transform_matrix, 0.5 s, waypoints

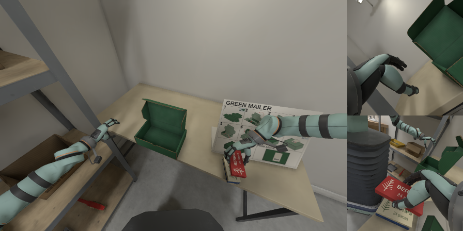R 331 -286 120, -45 11 -89, 23 97 0, 50, tips 14 7 105, 18 69 105, 4 70 105. L 513 273 141, 64 -30 -71, -64 30 -71, 60, tips 13 -3 104, 18 -76 105, 3 -76 106. Base. Head -3 39. Camera 132 -4 612, 71 -4 -71, -5 -100 1
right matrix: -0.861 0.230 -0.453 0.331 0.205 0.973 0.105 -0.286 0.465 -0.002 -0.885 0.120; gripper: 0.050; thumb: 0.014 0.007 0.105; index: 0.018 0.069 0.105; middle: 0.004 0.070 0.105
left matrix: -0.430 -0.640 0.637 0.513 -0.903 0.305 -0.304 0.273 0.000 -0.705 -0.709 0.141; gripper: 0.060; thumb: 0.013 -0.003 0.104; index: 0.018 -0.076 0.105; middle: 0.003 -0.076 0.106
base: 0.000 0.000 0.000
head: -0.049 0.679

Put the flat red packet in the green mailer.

right matrix: -0.617 0.715 -0.329 0.356 0.634 0.699 0.330 -0.213 0.466 -0.005 -0.885 0.162; gripper: 0.035; thumb: 0.014 0.018 0.104; index: 0.018 0.062 0.104; middle: 0.004 0.066 0.104
left matrix: -0.430 -0.641 0.636 0.514 -0.903 0.305 -0.303 0.273 0.001 -0.705 -0.709 0.141
